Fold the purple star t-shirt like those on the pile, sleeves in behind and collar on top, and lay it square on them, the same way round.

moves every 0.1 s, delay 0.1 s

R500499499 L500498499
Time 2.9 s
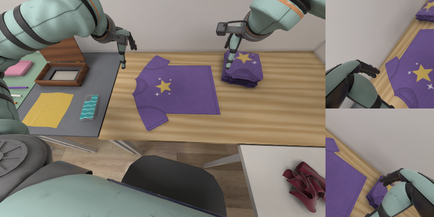C562 R550568334500600500525500597081t513490603i518589604m503590605e602506266 L467572341500600500476500403081t513510603i518411604m503410605e391544300 E515552

R500499499500500501500
R497500498499501504500
R492502496497503508500
R486504495495505513500e501505503
R481506494493508519500e501507504
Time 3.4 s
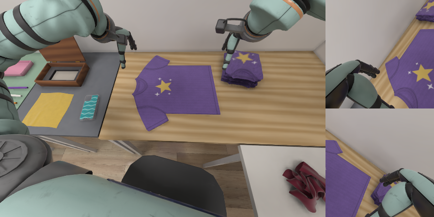C562 R547569333491600497527506596081t513490603i518589604m503590605e603508267 L467571341500600500475500403081t513510603i518411604m503410605e391544300 E515552

R475505493490511525500e504511504
R469501493488513531500e503514506
R465497494485516535500e504516506
R463490496482520540500e506520506
R463482500478524544500e505520506
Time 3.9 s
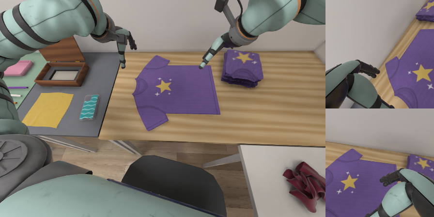C562 R528570329438577484536546581081t513490603i518589604m503590605e604513269 L467571340500600500475500403081t513510603i518411604m503410605e391544300 E515552

R466473505474527547500e506522505
R472466513471530550500e507525505 L501499498
R483460522467533552500e508529504
R496457531462535554500e508530503
R511458539459535556500e507529502
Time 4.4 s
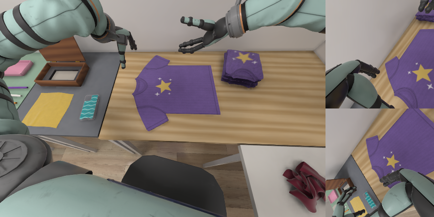C562 R512550338401493516497597524081t513490603i518589604m503590605e607524272 L468571340500600500475500403081t513510603i518411604m503410605e391544300 E515552

R526464545456535557500e507531501
R541475549453534558500e506533501
R552489553452535559500e504531501
R557505555452536559500
R557521553452538558500
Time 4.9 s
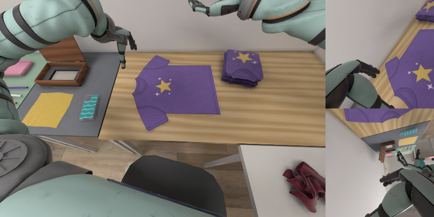C562 R534537368472469591409540486081t513490603i518589604m503590605e610539272 L467571340500600500475500403081t513510603i518411604m503410605e391544300 E515552

R552537545452539557500
R544550532454539554500
R535557518456538549500
R526559504459536544500
R517556494463534538500
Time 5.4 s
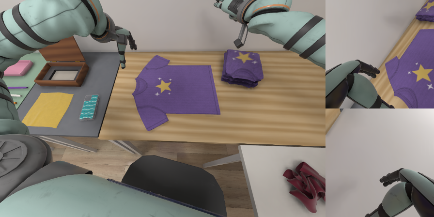C562 R560565387529559575428461558081t513490603i518589604m503590605e604548278 L467571340500600500475500403081t513510603i518411604m503410605e391544300 E515552

R510551486467532532500e484510510
R503544482471529527500e485506508
R499536481475524522500
R497528481479519517500
R497521483483515512500
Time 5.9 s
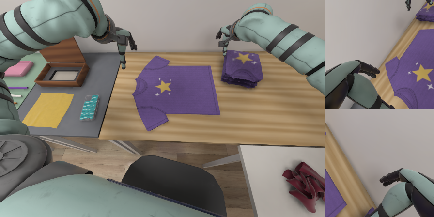C562 R562592378509598517489484598081t513490603i518589604m503590605e597554282 L468572340500600500475500403081t513510603i518411604m503410605e391544300 E515552

R498513488488511508500
R498506492493506504500
R499501496497502501500
R500498498
R501498498500500500500
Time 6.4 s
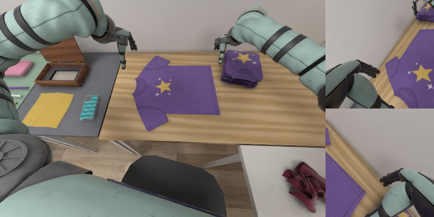C562 R561598373500600500504500600081t513490603i518589604m503590605e595555283 L468572340500600500475500403081t513510603i518411604m503410605e391544300 E515552

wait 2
R500498499
Rt500504501i500496501m500495500 L500499501t500496501i500504501m500504500
R500499499t500510501i500490501m500490500 L499502506500499500500t500490501i500510501m500510500
R500500499t500511501i500487501m500488500 L498505512t500489501i500513501m500512500
R501502499t500513500i500488500m500488500 L496509518500498500500t500488500i500512500m500512500
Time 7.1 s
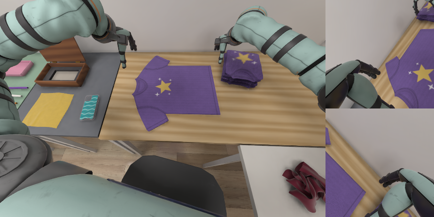C562 R561598373500600500504500600078t513494604i518584605m503585605e595555283 L467572342500600500476500403078t513506604i518416605m503415605e391545300 E515552

R501503500t500502500i500499500m500499500 L496512521501497500500t500498500i500501500m500501500
R500503500t500514500i500492500m500495500 L496513523501497500500t500486500i500508500m500505500
R500504499t500504500i500497500 L495515524501497500500t500497500i500503500
R500505499m500495500 L496517523501497500500t500497500m500505500
R500506500t500508499i500495499m500496499 L496518522501497501500t500493500i500504500m500503500
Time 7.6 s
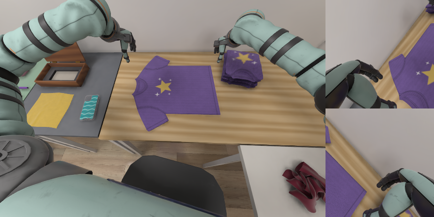C562 R561601374500600500504500600050t513510605i518571606m504574605e594557283 L465580354500600499481500402050t513491605i518429606m503426605e393552302 E515552

R501507500t500499500i500500499m500499500 L497518521501497501500t501479497i500513499m500507499
R501508500i500501500m500499500 L498519520501496500500t500499500i500501500m500502500
R501509500 L498519518501496500500t500508500i500495500m500499500
R500509500 L499519517501497500500
R500508500 L500520515501497500500
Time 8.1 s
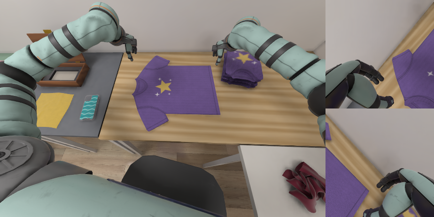C562 R561606374500600500504500600050t513509605i518571605m504571605e593559284 L463591366500600500487500401041t513485605i518433606m504431605e397559304 E515552

R501509500 L501521514501497500500
R501509500 L502521513501497500500
R500510500 L502522511501497500500
R500512500 L503523509
R500512500 L503524509501499500500
